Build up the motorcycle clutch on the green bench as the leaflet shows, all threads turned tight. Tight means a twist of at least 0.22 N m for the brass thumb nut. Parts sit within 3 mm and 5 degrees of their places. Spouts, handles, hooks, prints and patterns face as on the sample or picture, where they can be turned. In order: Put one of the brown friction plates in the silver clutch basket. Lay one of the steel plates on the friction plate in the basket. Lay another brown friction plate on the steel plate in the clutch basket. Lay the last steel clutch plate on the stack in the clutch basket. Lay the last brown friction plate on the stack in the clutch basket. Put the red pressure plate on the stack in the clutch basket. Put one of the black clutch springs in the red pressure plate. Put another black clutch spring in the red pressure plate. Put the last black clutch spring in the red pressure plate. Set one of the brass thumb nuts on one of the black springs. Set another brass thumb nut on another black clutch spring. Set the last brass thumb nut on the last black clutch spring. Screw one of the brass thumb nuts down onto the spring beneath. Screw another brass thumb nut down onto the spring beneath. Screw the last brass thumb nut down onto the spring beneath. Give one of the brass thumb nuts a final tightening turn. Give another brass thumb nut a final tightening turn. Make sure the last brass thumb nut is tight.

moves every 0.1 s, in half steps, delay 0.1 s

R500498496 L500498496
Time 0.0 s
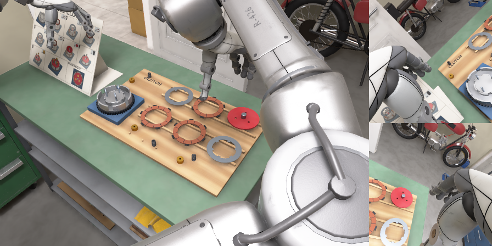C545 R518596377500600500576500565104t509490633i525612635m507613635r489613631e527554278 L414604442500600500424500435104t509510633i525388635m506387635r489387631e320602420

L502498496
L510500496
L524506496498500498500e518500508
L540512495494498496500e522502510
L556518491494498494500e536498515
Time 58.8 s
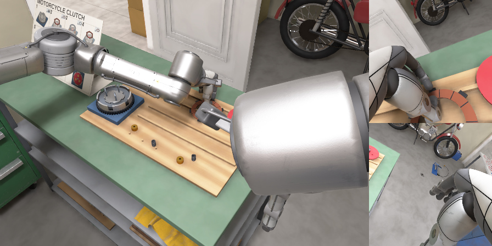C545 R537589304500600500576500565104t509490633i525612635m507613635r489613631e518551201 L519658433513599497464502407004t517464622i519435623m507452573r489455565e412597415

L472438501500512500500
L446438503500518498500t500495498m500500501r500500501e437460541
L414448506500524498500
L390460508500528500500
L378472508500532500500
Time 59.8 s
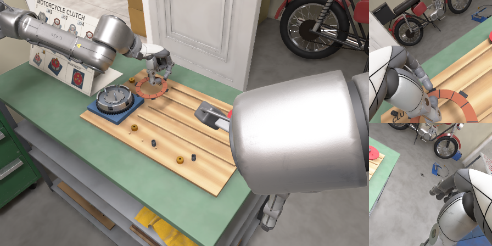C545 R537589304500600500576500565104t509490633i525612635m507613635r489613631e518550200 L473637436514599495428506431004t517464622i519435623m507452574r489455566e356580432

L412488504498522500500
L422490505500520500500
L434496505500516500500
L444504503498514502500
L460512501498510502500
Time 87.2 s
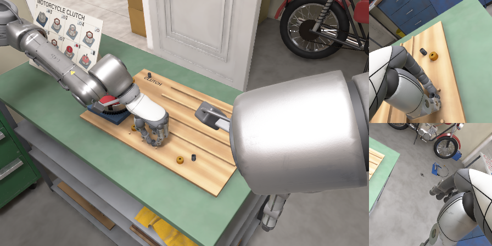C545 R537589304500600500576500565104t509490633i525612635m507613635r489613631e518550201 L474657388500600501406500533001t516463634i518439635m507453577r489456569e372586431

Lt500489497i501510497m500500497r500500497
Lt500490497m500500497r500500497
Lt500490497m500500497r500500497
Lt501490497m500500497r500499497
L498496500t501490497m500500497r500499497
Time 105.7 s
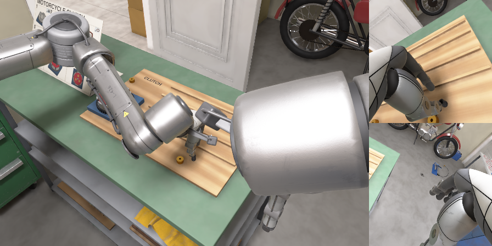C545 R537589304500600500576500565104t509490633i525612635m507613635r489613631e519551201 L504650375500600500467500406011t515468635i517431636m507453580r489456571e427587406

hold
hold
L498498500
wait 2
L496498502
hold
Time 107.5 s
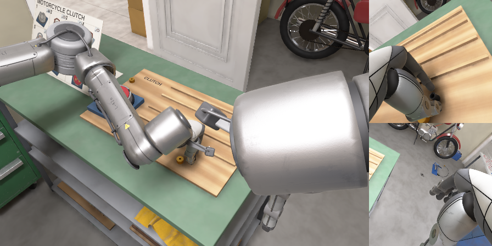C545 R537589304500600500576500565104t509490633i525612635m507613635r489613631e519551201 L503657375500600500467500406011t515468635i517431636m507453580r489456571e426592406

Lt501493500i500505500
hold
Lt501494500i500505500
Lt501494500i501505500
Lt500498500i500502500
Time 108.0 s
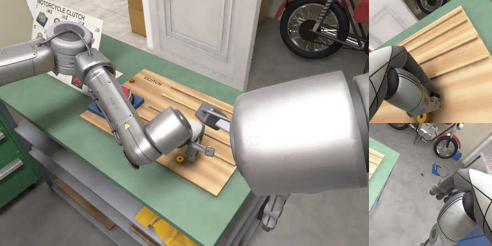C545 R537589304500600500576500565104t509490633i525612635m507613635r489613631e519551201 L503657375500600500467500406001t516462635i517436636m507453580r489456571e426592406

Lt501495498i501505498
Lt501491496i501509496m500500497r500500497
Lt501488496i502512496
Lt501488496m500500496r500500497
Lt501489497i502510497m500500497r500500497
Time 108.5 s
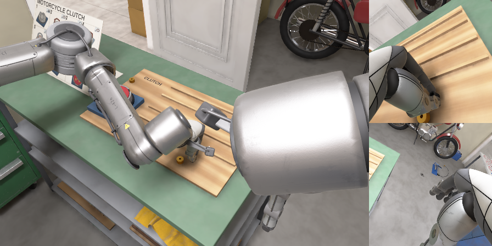C545 R537589304500600500576500565104t509490633i525612635m507613635r489613631e519551201 L503657375500600500467500406000t517460634i517437635m507453577r489456568e426592406

Lt501489496m500500497r500500497
Lt501489496m500500497r500500497
Lt501489496m500500497r500499497
L496488500e504486498
L496474500t501489497i501511496m500500497r500499497e500482502
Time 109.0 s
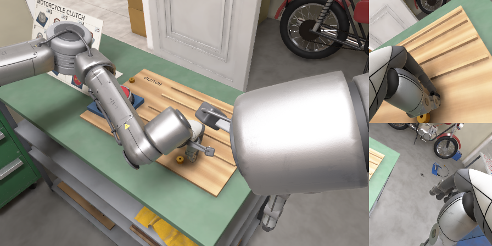C545 R537589304500600500576500565104t509490633i525612635m507613635r489613631e519551201 L503657375500600500467500406000t517460634i518437636m507453572r489455563e426591406

L492458506500498500500e494478508
L482450514500496500500t501489497m500500497r500499498e486474516
L461450529500494500500e469466529
L441458545500494500500t501488496m500499498r500499499e457444539
L425466559500492500500e439444549
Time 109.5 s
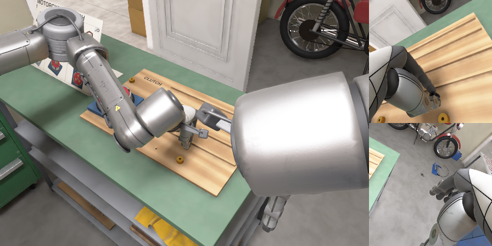C545 R537589304500600500576500565104t509490633i525612635m507613635r489613631e519551201 L496645381501600500471501404000t517461634i517437635m507452569r489454561e420581413

L413472568500490502500e421462554
L409476572498490502500e409476552
L407478574498490502500
L407478574500490500500
L405480574500488500500
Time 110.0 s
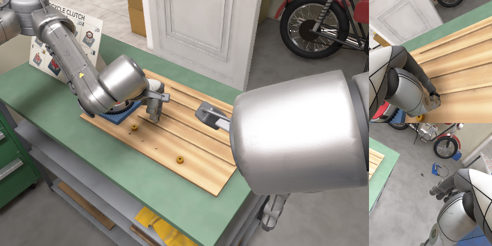C545 R537589304500600500576500565104t509490633i525612635m507613635r489613631e518550201 L472639400501600500479500402000t517460634i517437635m507451568r489454560e394574426

L407478574500488502500e393476528
L409480572500490502500e394472520
L415480566502492502500e402474512
L421480562500492502500e410478504
L429482557500492502500e418484500
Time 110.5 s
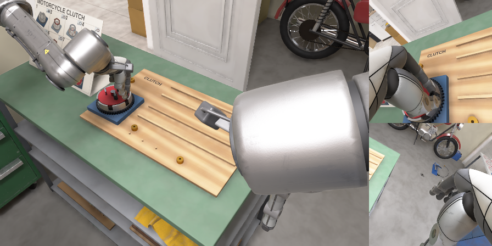C545 R537589304500600500576500565104t509490633i525612635m507613635r489613631e518550201 L449633419501600500488500401000t517460634i517437635m507451568r489454560e366567431

L435486551500492500500e424484497
L441490545500494500500t501489496e436486493
L449496539500494500500
L459506529502494500500
L470514521
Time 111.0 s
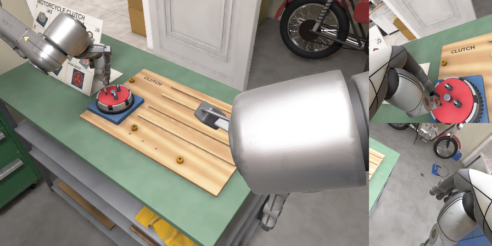C545 R536589304500600500576500565104t509490633i525612635m507613635r489613631e518551201 L435632430501600500494500400000t517460634i517437635m507451568r489454560e348564430

L484520512
L494520504
L498514500
hold
hold
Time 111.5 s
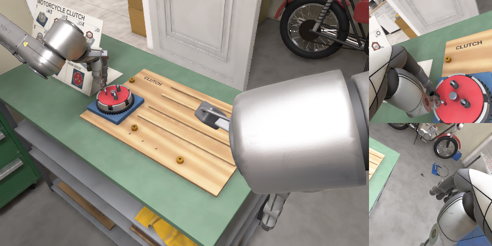C545 R536589304500600500576500565104t509490633i525612635m507613635r489613631e519551201 L433636432500600500494500400000t517461634i517437635m507451568r489454560e347566430

hold
Lt501489497
L500498498
hold
L500498498
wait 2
L498498498
hold
L496502496502500500500
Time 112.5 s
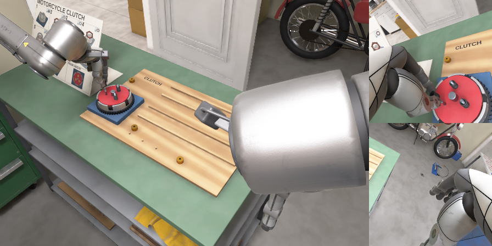C545 R537589304500600500576500565104t509490633i525612635m507613635r489613631e519551201 L433636432500600500494500400000t517461634i517437635m507451568r489454560e347566430

L494506494506500498500
L494510496
L496510498
L498508500
L500506500
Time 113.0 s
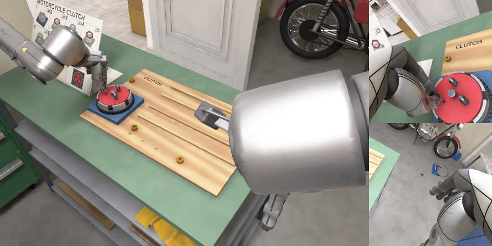C545 R536589304500600500576500565104t509490633i525612635m507613635r489613631e519551201 L432639431501600503494503400000t517461634i517437635m507451568r489454560e347568430

hold
L498500498
hold
hold
L498510500
L498522500
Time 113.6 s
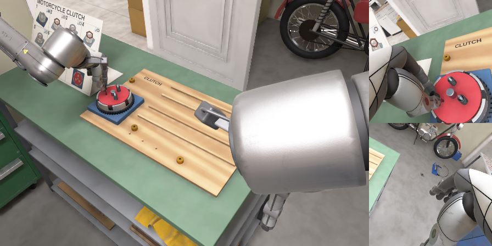C545 R536589304500600500576500565104t509490633i525612635m507613635r489613631e519551201 L432640432501600503494503400000t517461634i517437635m507451568r489454560e347569430

L498526500
L498522498
hold
L500502498
hold
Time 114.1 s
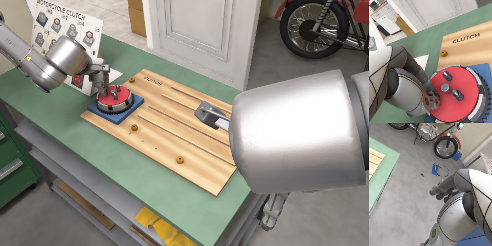C545 R536589304500600500576500565104t509490633i525612635m507613635r489613631e519551201 L433645431501600503494503400000t517461634i517437635m507451568r489454560e348572430

hold
L498498500t500491497i501508497
Lt500497499i500503499
Lt500501500i500499500
hold
Lt500501500i500499500
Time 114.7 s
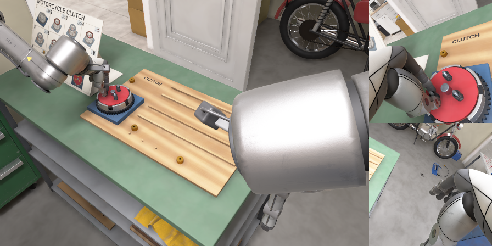C545 R537589304500600500576500565104t509490633i525612635m507613635r489613631e519551201 L433645432501600503494503400002t516462634i517436635m507451568r489454560e348572430

Lt500501500i500499500
Lt500503500i500497500
Li499497500
Lt499503500m500500502r500501503
Lm500500504r500501506
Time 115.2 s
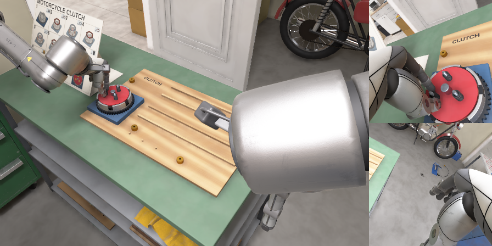C545 R537589304500600500576500565104t509490633i525612635m507613635r489613631e519551201 L433645432501600503494503400007t516465634i517433635m507452568r489454560e348572430

L498496498m500501505r500501506
L498482500t500501500m499501508r500501506
L500464498r500501505
L504450494m499499504r500501504
L508446488m500500502
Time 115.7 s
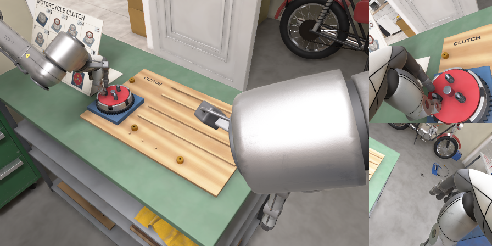C545 R536589304500600500576500565104t509490633i525612635m507613635r489613631e519551201 L433640431501600503494503400008t516467634i516432635m507453577r489456569e347569430

L516458480m500500502
L522476474
L514488482m500500502
L504496494
hold
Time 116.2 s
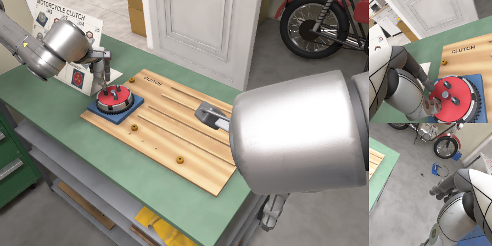C545 R537589304500600500576500565104t509490633i525612635m507613635r489613631e519551201 L437632427501600503494503400008t516467634i516432635m507453580r489456571e352567431

hold
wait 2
Lt500501500i500498500
Lt498510502i499487502
Lt496525502i499471502
Lt494537500i499465500
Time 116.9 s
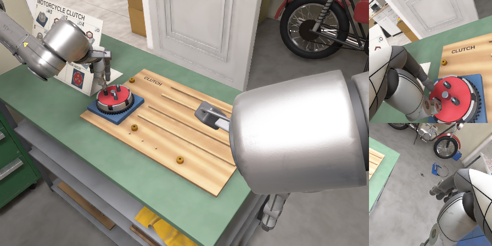C545 R537589304500600500576500565104t509490633i525612635m507613635r489613631e519551201 L437632427501600503494503400017t515472636i516425637m507453580r489456571e352567431

Lt495534497i501469497
hold
hold
hold
hold
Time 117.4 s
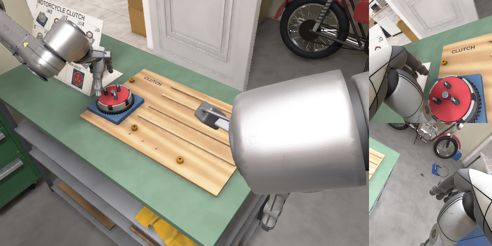C545 R537589304500600500576500565104t509490633i525612635m507613635r489613631e519551201 L437632427501600503494503400072t509510633i517390635m507453580r489456571e352567431

L508504488500518500500t501495501i500503501
L520512478500538502500t501491501i499506501
L527516471500550502500t502489500i500509500
L529518467498558500500t502489500i500510500
L529520467498560498500t502490499i500509499e484506498
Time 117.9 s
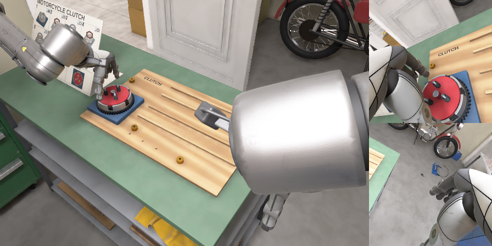C545 R537589304500600500576500565104t509490633i525612635m507613635r489613631e519551201 L442635422500600503466503406058t510500634i516398636m507453580r489456571e350569431

L529520467498560498500t502490496i500509496
L531518467498560500500t503490493i500510493
L533520467498562500500t503490490i500510490
L531522467498562500500t502490492i500509492
L531522469498560500500t502490495i500509495
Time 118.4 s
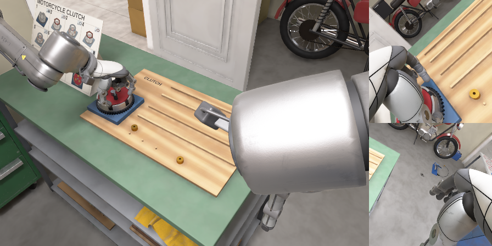C545 R537589304500600500576500565104t509490633i525612635m507613635r489613631e519550201 L450641413500600501421501439033t514483625i516415627m507453580r489456571e348571431

L529522469498560498500i501510498e510502500
L527526471498560498500
L522530474498558500500t501498500
L518532480500552500500t500497500
L510530488500532498500t499505501i501503499
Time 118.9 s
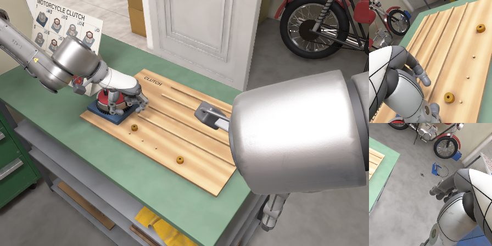C545 R537589304500600500576500565104t509490633i525612635m507613635r489613631e519551201 L457649406499600500401499488020t515475622i517426624m507453580r489456571e352572431

L502526496498512498500t500500499i501506498m500500498r500500498
L496516498t501498500i499500500m500501500r500500501
L496504498500500500500t501495499i500501500m500500499r500501500
Lt500493499i500502499m500500498r500500499
L500498500t500499500i500498500m500500501r500500501
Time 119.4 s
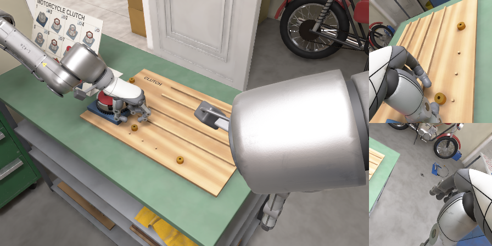C545 R536589304500600500576500565104t509490633i525612635m507613635r489613631e518550201 L458654405500600500400500498016t516473622i518428623m507453579r489457571e353574431

L500500500r500500501
L500510498m500500502
L500520498
L498526500
L498528500
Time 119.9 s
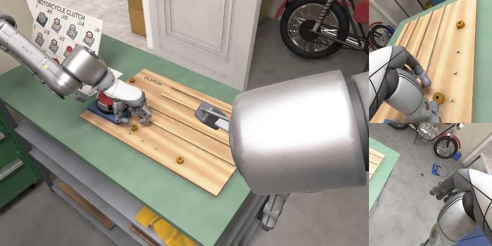C545 R537589304500600500576500565104t509490633i525612635m507613635r489613631e519551201 L458657405500600500400500498016t516472622i518426623m507453580r489457571e354577431

L498522498
L498514498
L500506500
hold
hold
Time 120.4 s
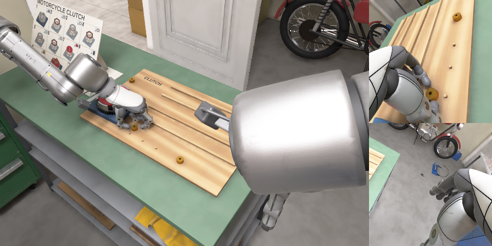C545 R537589304500600500576500565104t509490633i525612635m507613635r489613631e518551201 L458661405500600500400500498016t516472622i518427623m507453580r489457571e354580431

Lt500499500i499500501
Lt501495500i500504501
hold
Lt501495500i501505500
Lt501495500i501505500
Li501505500
Lt501495500i501505500
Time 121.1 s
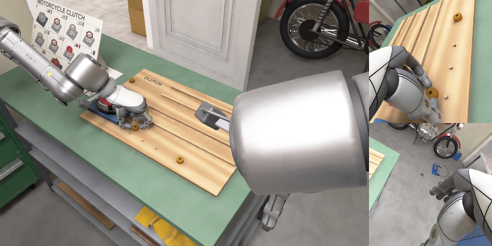C545 R537589304500600500576500565104t509490633i525612635m507613635r489613631e519551201 L459661405500600500400500498008t517466622i518431624m507453580r489457571e354580431

Lt500499500i500505500
Lt500499500i500502499
L496502498t500496498i500505497m500500498r500500498
Lt500492497i501508496m500500496r500500497
Lt500492497r500500497
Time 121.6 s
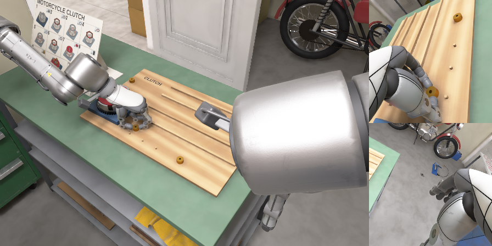C545 R537589304500600500576500565104t509490633i525612635m507613635r489613631e519551201 L458661405500600500400500498005t517464622i518433623m507453579r489457570e354580431

Lt500493498m500500497r500500497
Lt500493498m500500497r500500497
Lt500493498m500500497r500500497
Lt500493498m500500497r500500497
Lt500493498m500500497r500499497
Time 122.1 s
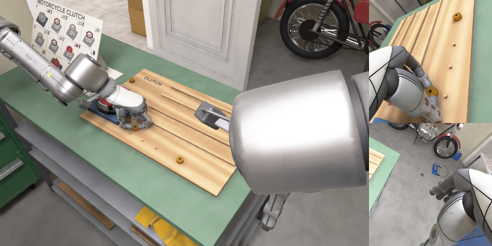C545 R537589304500600500576500565104t509490633i525612635m507613635r489613631e519551201 L458661405500600500400500498004t517464622i518433623m507453574r489457566e354580431

L498496500
L498488500t500493498m500500497r500499497
L498474500
L496458504500506498500e498458498
L492448512500514498500t500493498m500499498r500499499
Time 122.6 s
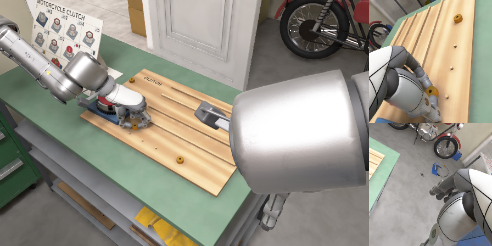C545 R537589304500600500576500565104t509490633i525612635m507613635r489613631e518551201 L458658405500600500400500499004t517464622i518433623m507453570r489455561e353575431

L481444532500524500500
L473444551500532502500
L467450565500534502500t500493498m500499499r500499499
L465456571500532500500t500493498e484446488
L467460567500532500500t500493498e480482494
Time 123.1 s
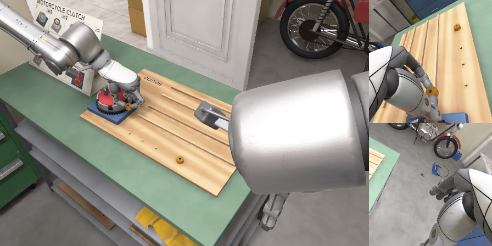C545 R537589304500600500576500565104t509490633i525612635m507613635r489613631e519551201 L452645418500600500403500524005t517463622i518433623m507452568r489454560e348555428

L467466563500532502500t500493498
L469472555500530502500t500493498
L471476551500526502500t500493498
L475490542500522502500t500493498
L481502534498518502500t500493498
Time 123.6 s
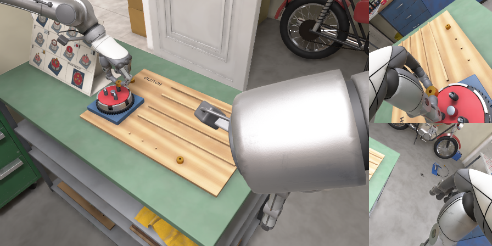C545 R537589304500600500576500565104t509490633i525612635m507613635r489613631e518551201 L444637434501600501412500548005t517463622i518433623m507451567r489454560e344557428

L490514520500512500500t500493498
L496520508500504500500t500493498
L498514500t500493498
Lt500493498
Lt500493498
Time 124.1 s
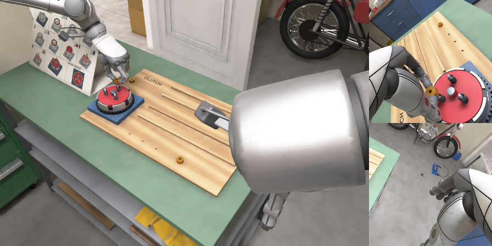C545 R536589304500600500576500565104t509490633i525612635m507613635r489613631e518551201 L443641437500600500416501554005t517463622i518433623m507451567r489454560e345560428

Lt500493498
Lt500493498
L498500500t500493498
L498504500t500493498
L498506498t499493498
L498506498t499493498
L498506498t499493498
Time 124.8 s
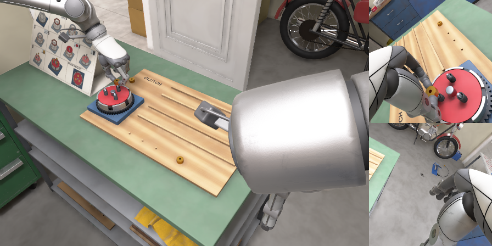C545 R536589304500600500576500565104t509490633i525612635m507613635r489613631e518551201 L442642437500600500416500554005t517463622i518433623m507451567r489454560e345561429

L498504500t499493498
L498504500t499493498
L498504498t499493498
Lt499493498i501506498
L500500498t499493497
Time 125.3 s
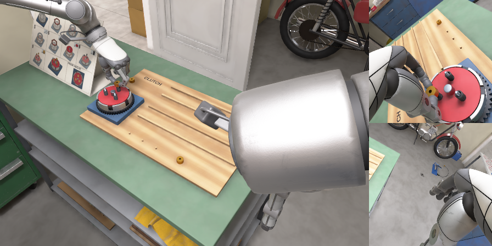C545 R536589304500600500576500565104t509490633i525612635m507613635r489613631e518551201 L442644437500600500416500554005t517463622i518433623m507451567r489454560e345561429

Lt499493498
Lt499493498
Lt499494498
Lt500498499i501502499
Lt500500499i500499500
Lt500501500
hold
Lt500501500i500499500
Lt500502500i500497500
Lt499505500i499495500
Lt499504500i499497500
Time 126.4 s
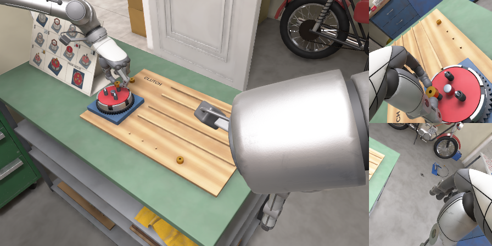C545 R536589304500600500576500565104t509490633i525612635m507613635r489613631e518551201 L443644437500600500416500554011t517467622i518429623m507451567r489454560e345561429

Lm500501505r500502504
Lt500502500m500502508r500501506
L498486498m500502508r500501507
L498470498t500502500i500499500m500500507r500501506e504484498
L508460486500492502500m500500505r500501505
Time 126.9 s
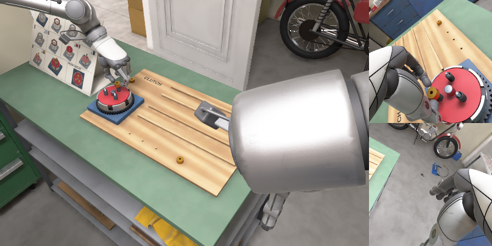C545 R536589304500600500576500565104t509490633i525612635m507613635r489613631e518551201 L442641437500600500416500554014t516471622i518428623m507453576r489455567e345560428

L521460472502484502500r500501504
L537474453502474500500i500499500
L553490435500466500500m500500501
L561504423500464500500
L564512419500462498500
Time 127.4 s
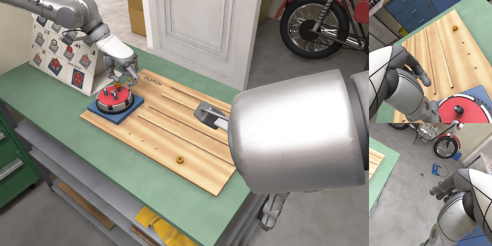C545 R536589304500600500576500565104t509490633i525612635m507613635r489613631e519551201 L454636424498600500405498532016t516472622i518426623m507453580r489456571e350553428

L566516413500462498500e554522511
L570516407500460496500e560558517
L572518407500456496500
L572518407500456496500
L572518411502458498500
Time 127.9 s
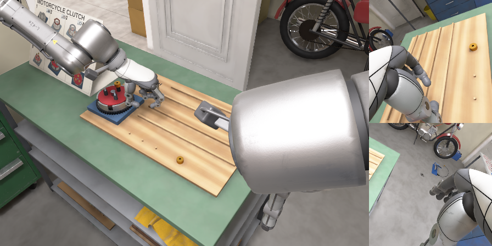C545 R536589304500600500576500565104t509490633i525612635m507613635r489613631e519550201 L472641400499600500400499494016t516472622i518426623m507453580r489456571e368565431

L568518417502460498500
L561516423500464498500e608544484
L553514431500466498500e604532476
L545516439502470498500
L539518447502474498500
